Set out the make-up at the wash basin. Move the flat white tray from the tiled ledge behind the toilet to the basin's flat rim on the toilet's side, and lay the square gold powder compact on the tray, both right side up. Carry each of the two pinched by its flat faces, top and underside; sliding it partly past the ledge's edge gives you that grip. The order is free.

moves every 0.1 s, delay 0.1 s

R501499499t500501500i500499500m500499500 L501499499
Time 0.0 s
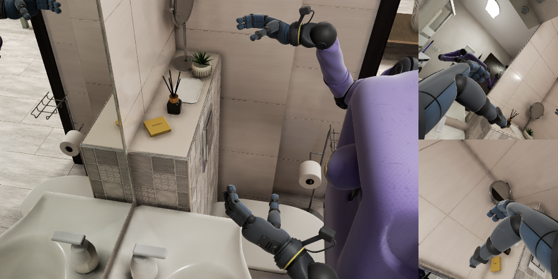C542 R527633511405510472473508596083t517489604i526592607m507592607e612690517 L523661387485497599594532515083t517511604i526408607m507408607e588704292

R499499502502499498500t500511501i500488500m500488500
R494499507506497495500
R490498511510495493500t500515501i500489500m500489500
R487499514512494491500t500513500i500489500m500489500
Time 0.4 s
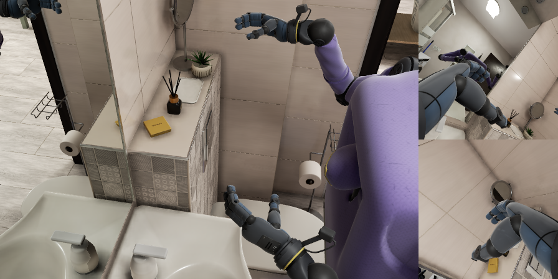C542 R525633513406517470470504595067t517499605i526582607m507582607e613688519 L523661386485497599594532515083t517511604i526408607m507408607e588704292

R486499515512494490500t500513500i500488500m500488500
R485499515513493490500t500512500i500488500m500488500
R485499514513493490500t500512500i500488500m500488500
R486499515513494490500t500510500i500488500m500488500
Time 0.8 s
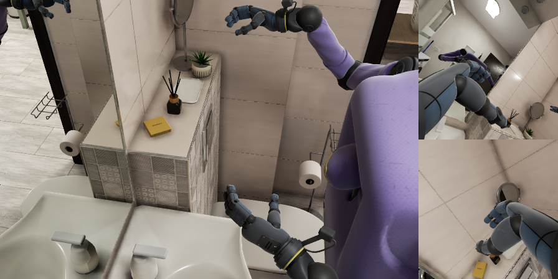C542 R518634520414537466460491591039t517514606i526568607m507568607e614678526 L523661387485497599594532515083t517511604i526408607m507408607e588704292

R486498515513494490500t500509500i500487500m500487500
R485499515513494490500t500509500i500492500m500492500
R485499515514494491500t500503500i500494500m500494500
R485499515514493491500t500503500
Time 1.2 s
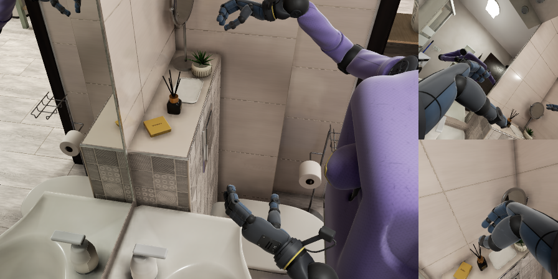C542 R511635527424556467449481584014t517525606i526555607m507555607e613667531 L523661387485497599594532515083t517511604i526408607m507408607e588704292

R485499514514493491500t500501499i500497499m500498499
R485499514514494492500t501509498i500493498m500496499
R485499514515494492500t500503499i500497499m500498499
R484499514515494492500t501507498i500495498m500497499
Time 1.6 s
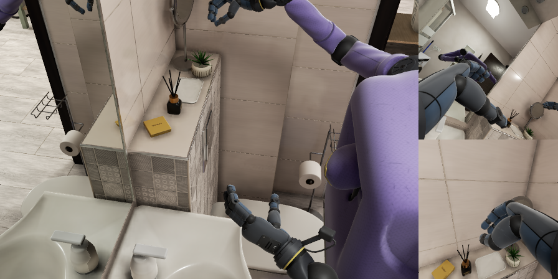C542 R504635534436572474438471573005t517529605i526550606m507550606e607660532 L523661387485497599594532515083t517511604i526408607m507408607e588704292

R484499514515494493500t499498501i500502501m500502501
R484500514515494493500
R485500514515494493500i500503501m500503501
R485500514515493494500
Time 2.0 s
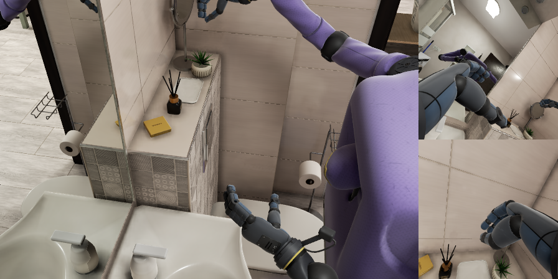C542 R497636541447584486427464559006t517529605i526551606m507551606e598655530 L523661387485497599594532515083t517511604i526408607m507408607e588704292

R484500515516493494500
R484500514516494494500
R485499513515494495500
R486500513514494495500
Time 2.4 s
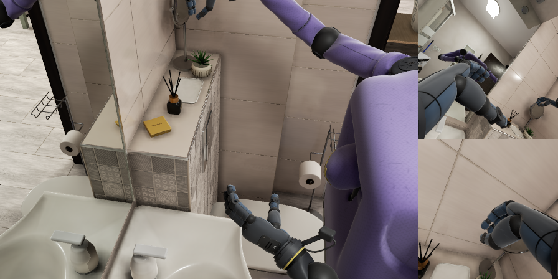C542 R490637548456590501419460542008t516528605i526552606m507552606e589651527 L523661387485497599594532515083t517511604i526408607m507408607e588704292

R489500511512495495500
R492499507509497497500
R496498503505499499500
hold
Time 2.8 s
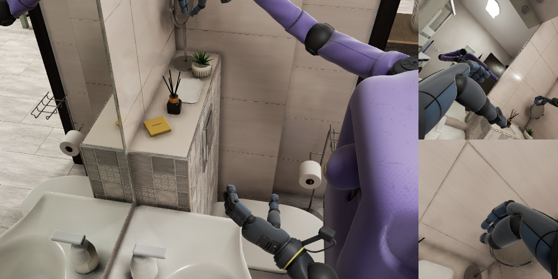C542 R485638553461591512414460530008t516528605i526552606m507552606e583646524 L523661387485497599594532515083t517511604i526408607m507408607e588704292

R501498499501500500500
hold
hold
R502500499 L501498499
R502503499e500503500 Le495504500
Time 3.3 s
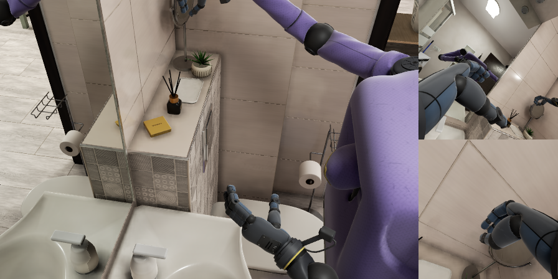C542 R484638553462591513414459530008t516528605i526552606m507552606e582646524 L523661387485497599594532515083t517511604i526408607m507408607e588704292

R501505499e499506500 L502499499e493506500
R501504499e498505499 L501500499e494505500
hold
hold
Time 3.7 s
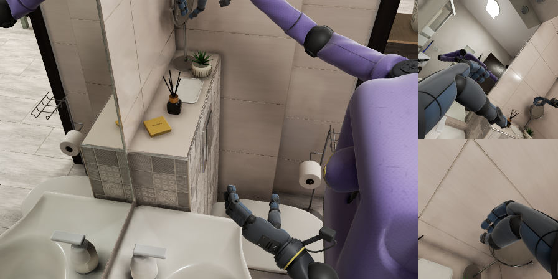C542 R484640553462591513413460530008t516528605i526552606m507552606e582648524 L523661387485497599594532515083t517511604i526408607m507408607e586706292

hold
hold
hold
R501500499
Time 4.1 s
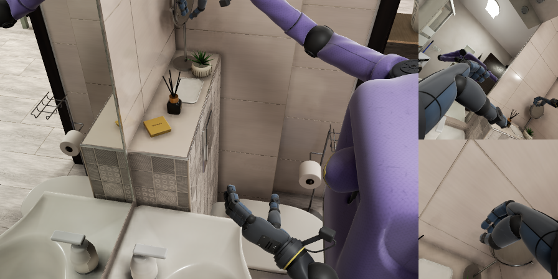C542 R485640553462591513414459530008t516528605i526552606m507552606e583648524 L523661387485497599594532515083t517511604i526408607m507408607e586706292

R501503499e497505498 L501503499e501507504
R502507499e496511498 L501508499e503514507
R501512498e495516497 L501512499e503519507
R501516498e495520498 L501516499e504523507
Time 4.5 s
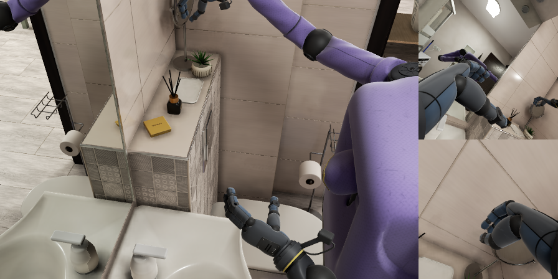C542 R485643554462591513414459530008t516528605i526552606m507552606e582651524 L523663387485497599594532515083t517511604i526408607m507408607e587709293

R501521499e496524498 L501522499e510530514
R501524499e497527499 L500526500e513532516
R501523499e497525499 L500525500e507527509
R502520499e497523499 L499522499500500499500e500522502
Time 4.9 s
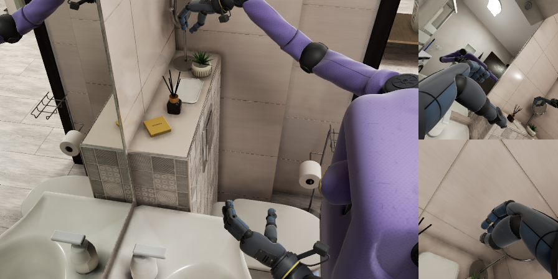C542 R484653553462591513414460530008t516528605i526552606m507552606e581661524 L523674387485497599594532515083t517511604i526408607m507408607e592721298

R501519498e497522499 L499521499e498520501
R501517498e497520499 L500520499e498520501
R501518499e497521500 L500521499e498520500
R502519500e497522500 L499522499500500499500e498521500
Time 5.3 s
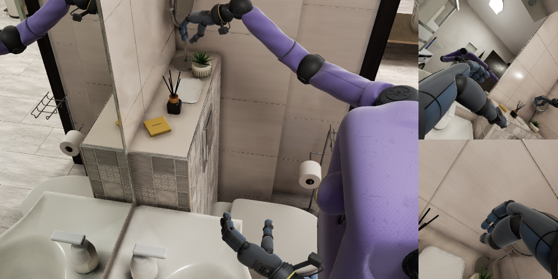C542 R484662553462591513414459530008t516528605i526552606m507552606e580671524 L522684387485497599594531515083t517511604i526408607m507408607e592730299

R502519499e496522500 L499522500e497521501
R501519499e496522500 L499522500500500499500e497521501
R501520499e496523500 L498523499e498521500
R501519499e496522500 L498522499500500499500e498521500
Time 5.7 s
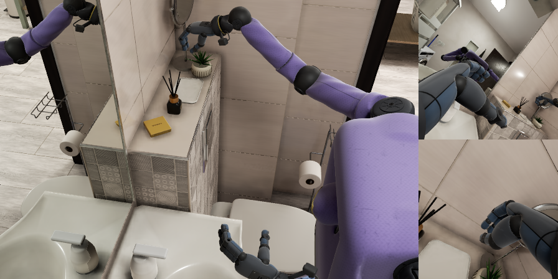C542 R484672554462591513413460530008t516528605i526552606m507552606e580682524 L521694387485498599594529515083t517511604i526408607m507408607e592740299

R501519498e497522500 L499523499e498520500
R501519499500500500500e497522501 L499523500500500499500e498520500
R502518499e496521500 L498522500e497521501
R502517499e496521500 L498521500500500499500e496521501
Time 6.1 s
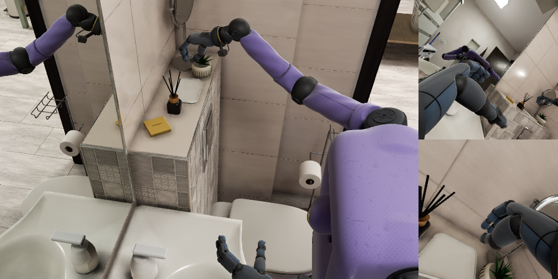C542 R484681554462591513413460530008t516528605i526552606m507552606e579692525 L520705387485498599595528515083t517511604i526408607m507408607e591749299

R501518499e496523501 L498523499499500499500e497520500
R501519499e496523501 L498524499499500499500e497520500
R501519498e497523501 L497524499500500498500e497521501
R502519498e496524501 L497524500e497521501
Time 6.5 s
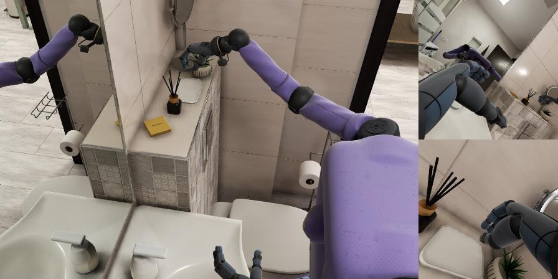C542 R484690554462592513413460530008t516528605i526552606m507552606e578702525 L518716387485499599595526515083t517511604i526408607m507408607e591758299

R502518499e496523501 L497524500500500499500e497521501
R501515499e495521501 L498521500500500499500e496521501
R502509499e494518501 L499515500500500499500e494520501
R502504499e495512500 L500508499500500499500e495513501
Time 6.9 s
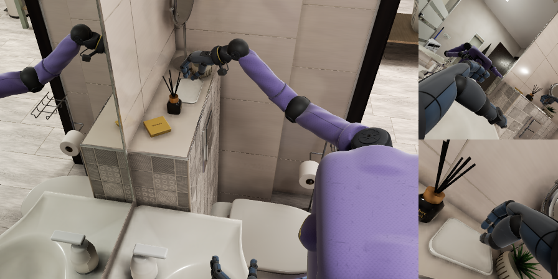C542 R484698554462592513413460530008t516528605i526552606m507552606e577712526 L517726388485499599596524515083t517511604i526408607m507408607e590767299

R502500498e497505499
hold
hold
hold
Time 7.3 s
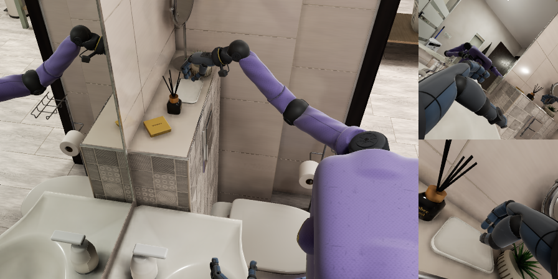C542 R485698553462591513414459530008t516528605i526552606m507552606e576715526 L517727388485500599596524515083t517511604i526408607m507408607e589770299

hold
R487503502500502500500
R472507506500503500500
R462509507500504499500 L500500499
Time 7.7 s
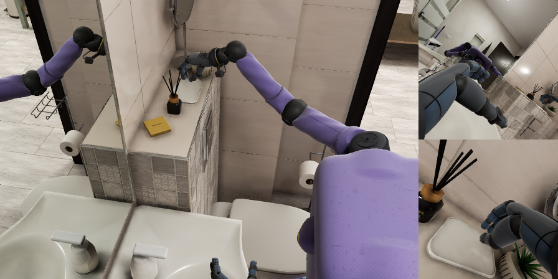C542 R481700554462592513414460531008t516528605i526552606m507552606e574715525 L517727388485500599596524515083t517511604i526408607m507408607e589770299

R461509508500505499500
R467509507500505500500
R476510505500504501500
R486512503
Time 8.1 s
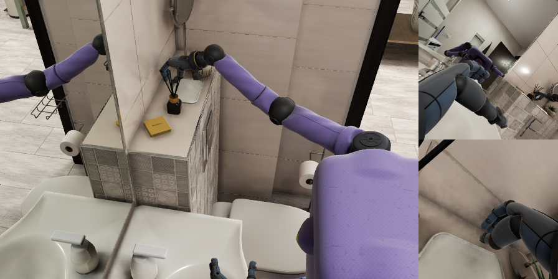C542 R465705558464592515416461537008t516528605i526552606m507552606e562707517 L516727388485500599596524515083t517511604i526408607m507408607e589770299

R495513501501501500500
R500514500
R501512499
R501509499
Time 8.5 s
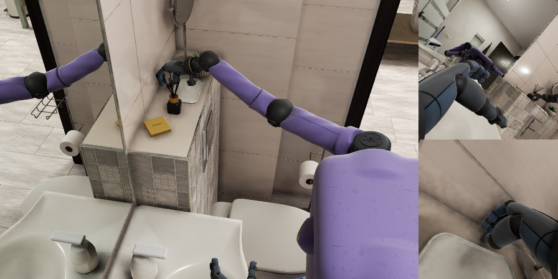C542 R462710559464592516416460538006t517530605i526552606m507552606e559707515 L517727388485500599596524515083t517511604i526408607m507408607e589770299

hold
Rt501496501
Rt501494502
R501506500
R506501498t501492502
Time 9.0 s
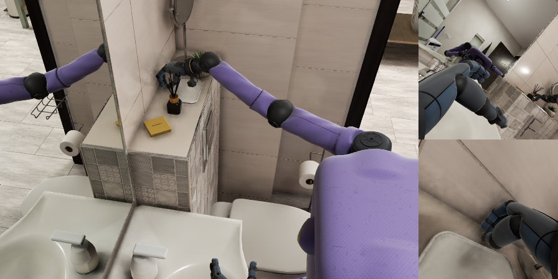C542 R462710558464592516416460538004t516533604i526552606m507552606e560708515 L517727388485499599596524515083t517511604i526408607m507408607e589770299

R511497496t501491503
R519496494t501490503
R525497493t500491502
R527499493
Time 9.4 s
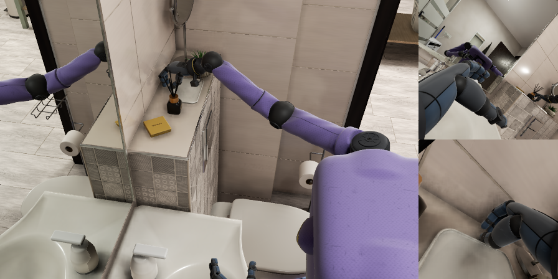C542 R466709557464592516416461538008t518528606i526552606m507552606e563712517 L516727388485500599596524515083t517511604i526408607m507408607e589770299

R526500493
R523501493t499496500
R520499493500500500500t499491500i500506500m500506500
R514490495501500503500t499490500
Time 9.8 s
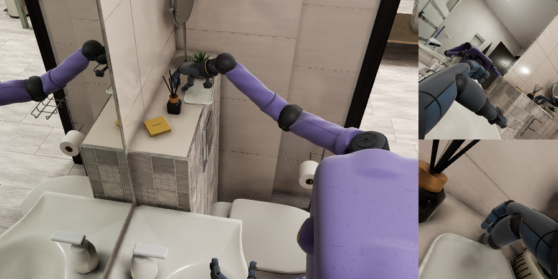C542 R476709554464592516416460538010t518526606i526552606m507552606e571719523 L517727388485500599596524515083t517511604i526408607m507408607e589770299

R509482497503500507500t499490500
R515483496505501511500t499499500
R524490493507502514500t500504499
R528495492507502515500e539522511
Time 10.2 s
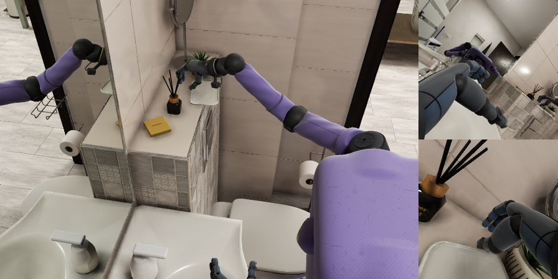C542 R482704553455587521421451537025t517517606i526558607m507558607e578723525 L516727388485500599596524514083t517511604i526408607m507408607e589770299

R528496491507501516500
R528497491508501516500t500502500
R528498490508502516500
R527499491508502516500
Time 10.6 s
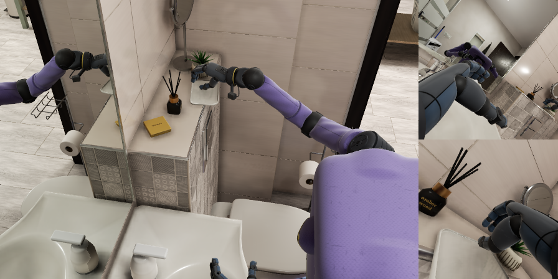C542 R493702550437571531436430531021t517522605i526558607m507558607e595733529 L517727388485500599596524515083t517511604i526408607m507408607e589770299

R525500491508502515500
R523503492508502515500
R521504492508503515500
R520506493508503515500
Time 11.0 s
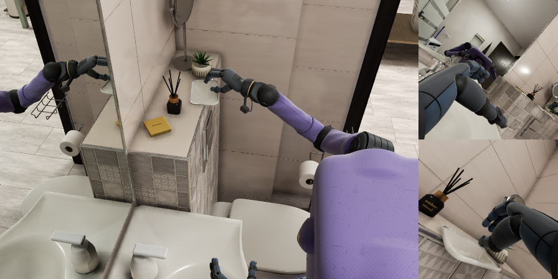C542 R504702546424550541456413523020t517522606i526558607m507558607e606746523 L517727388485500599596524514083t517511604i526408607m507408607e589770299

R519507493509503515500
R517509493509503515500
R515511494508504515500
R510515496508504515500
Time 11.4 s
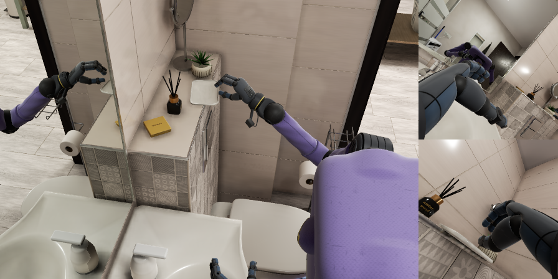C542 R512705544417526549478403513020t517522606i526558607m507558607e610763508 L517727388485500599596524515083t517511604i526408607m507408607e589770299

R505518498508503513500
R501515499507502510500
R500511499505501507500
R500506499502501504500
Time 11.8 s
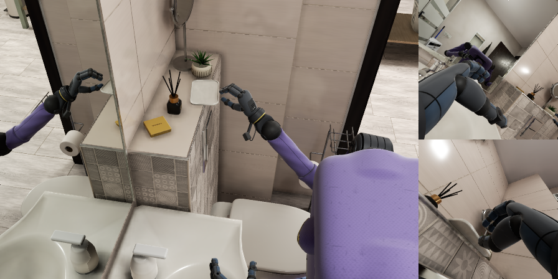C542 R514711543417504555497400502020t517522606i526558607m507558607e605773489 L516727388485500599596524515083t517511604i526408607m507408607e589770299

hold
hold
hold
L501499500
R502497499
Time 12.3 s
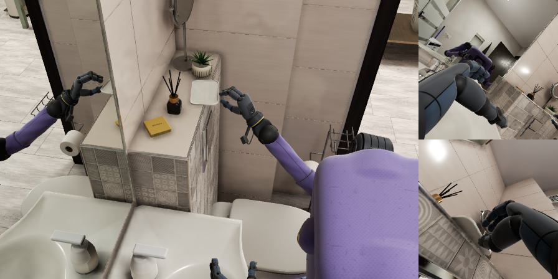C542 R514713543417500556500400500020t517522606i526558607m507558607e603774485 L516727388485500599596524515083t517511604i526408607m507408607e589770299

hold
hold
R501498499
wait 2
R496500505500498500500t500502500i500498500m500499500
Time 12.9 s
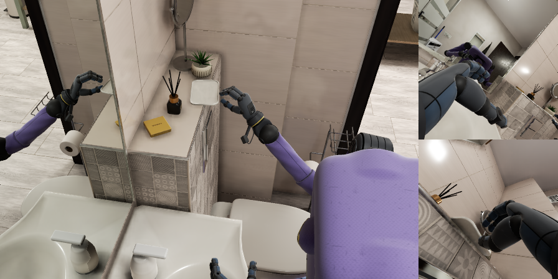C542 R514713543417500556500400500020t517522606i526558607m507558607e604774485 L516727388485500599596524515083t517511604i526408607m507408607e589770299

R490501510500495500500t500507498i500495498m500497499
R487501512500494500500t500503500i500498500m500499500
R487501512500494500500t501507498i500495498m500498499
R488500511500495500500t500499500i500499500m500501500
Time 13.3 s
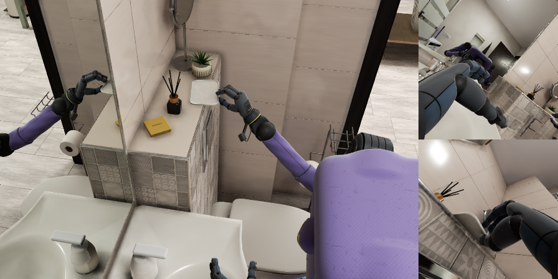C542 R510714546414500551500400500013t517527605i526555606m507555606e603772491 L516727388485500599596524515083t517511604i526408607m507408607e589770299

R491500509500495500500t500497501i500501501m500501501
R495500505
hold
hold
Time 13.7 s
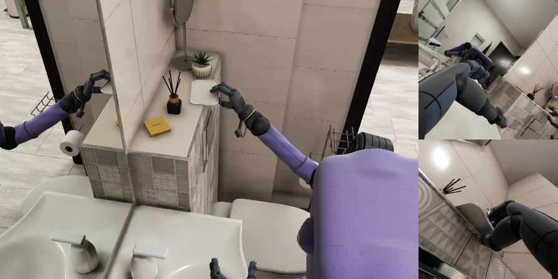C542 R505714550411500545500400500015t517525605i526556607m507556607e601768497 L516727388485500599596524515083t517511604i526408607m507408607e589770299

Rt500505500i500494500m500494500
Rt500506500
Ri500494500m500494500
Rt500505500i500494500m500494500
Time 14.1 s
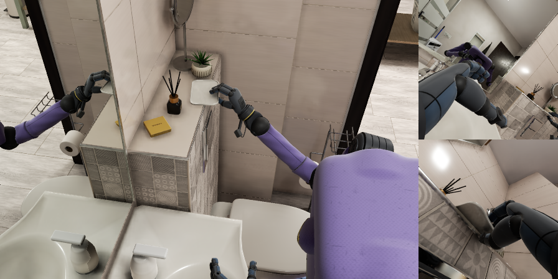C542 R505714550411500545500400500007t517528606i526551607m507551607e601768497 L516727388485500599596524515083t517511604i526408607m507408607e589770299

Rt500505500i500494500m500494500
Rt500505500i500496500m500494500
Rt500506498i500496498m500498499
Rt502516493i500490494m500494496
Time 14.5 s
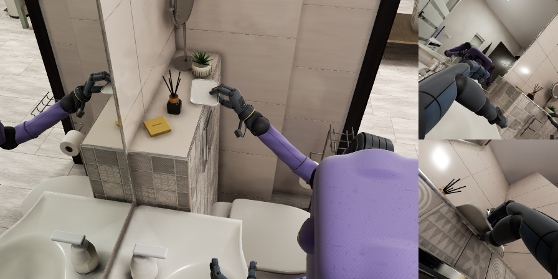C542 R506714550411500545500400500001t517531607i526547608m507547608e601768497 L517727388485500599596524515083t517511604i526408607m507408607e589770299

Rt503525487i500483489m500491494
Rt503526486i500481488m500489494
Rt503526487
hold
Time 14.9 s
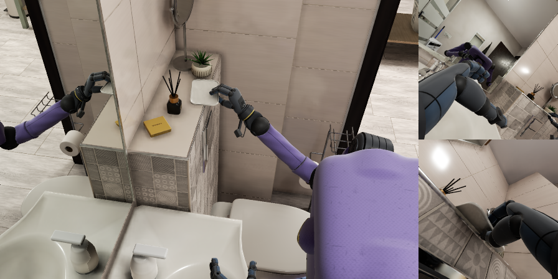C542 R505714550411500545500400500000t517533605i526547606m507547606e601768497 L516727388485500599596524515083t517511604i526408607m507408607e589770299

hold
R504492496502500504500
R509485493504500508500
R519482490505499509500
R529485487504498507500
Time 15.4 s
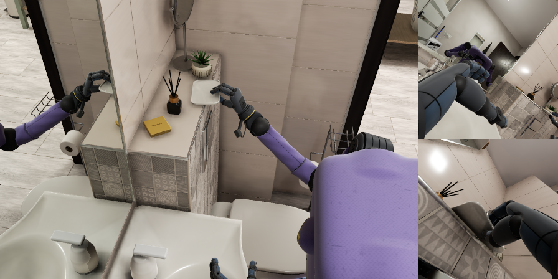C542 R507711549411494545506400498000t517533605i526547606m507547606e600769495 L516727388485500599596524515083t517511604i526408607m507408607e589770299

R541492484502496504500
R546500479501493502500
R538511472501488501500
R524520465500484500500
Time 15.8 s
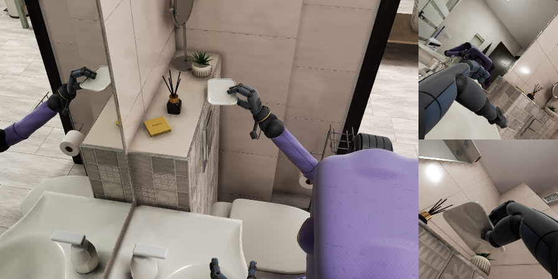C542 R523708542409486539513401495000t517533605i526547606m507547606e614772493 L517727388485500599596524515083t517511604i526408607m507408607e589770299

R510527462500482500500
R500530461500481500500e517501491
R495531461500481500500e510500494
R495531462500481501500e508499498
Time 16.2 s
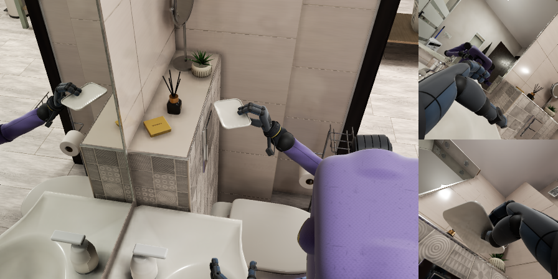C542 R528720525402487515513401498000t517533605i526547606m507547606e628773489 L516727388485500599596524515083t517511604i526408607m507408607e589770299

R495531462500480501500e505499501
R495531462500480500500
R495531462501481500500
R495531462501481500500
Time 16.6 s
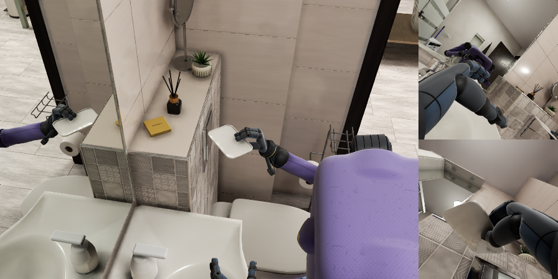C542 R526734508402486486514401503000t517533605i526547606m507547606e630772488 L516727388485500599596524515083t517511604i526408607m507408607e589770299

R494530462500481500500
R493529463500481500500
R490528465501481500500
R486526468501480499500
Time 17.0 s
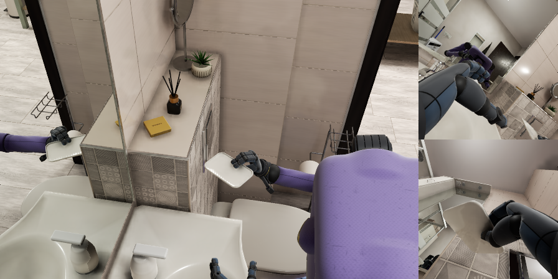C542 R523748490410485459513401506000t517533605i526547606m507547606e627772490 L516727388485500599596524515083t517511604i526408607m507408607e589770299

R483523470500480499500
R480521473500481500500
R479519475500482500500
R479517477501483500500
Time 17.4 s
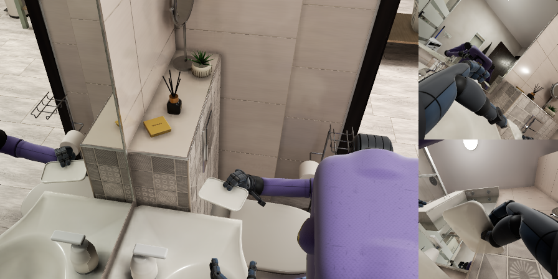C542 R516759476426486434511401510000t517533605i526547606m507547606e612772492 L516727388485500599596524515083t517511604i526408607m507408607e589770299

R484513482501487500500
R489508488500491500500
R495503494
hold
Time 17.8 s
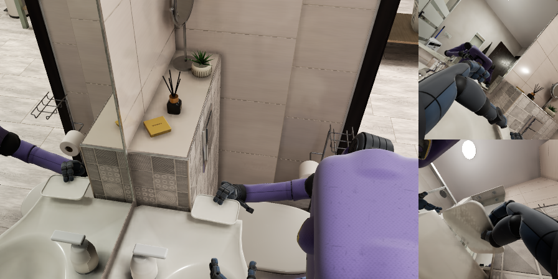C542 R509766468441486421509401511000t517533605i526547606m507547606e596770491 L516727388485500599596524515083t517511604i526408607m507408607e589770299

hold
R502506502502499499500
R503513503503499498500
R503515502502499498500
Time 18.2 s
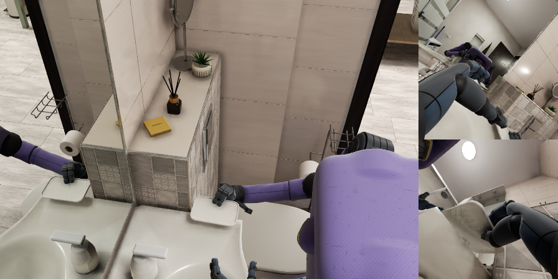C542 R508767468442487419508401510000t517533605i526547606m507547606e595770491 L517727388485499599596524515083t517511604i526408607m507408607e589770299

R503513499502499498500
R501509496
R500505493
R499503491
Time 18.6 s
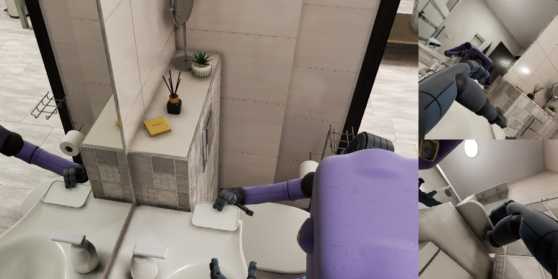C542 R509774468443491418505400507000t517533605i526547606m507547606e593769491 L516727388485500599596524515083t517511604i526408607m507408607e589770299

R499502492
R500500495
hold
hold
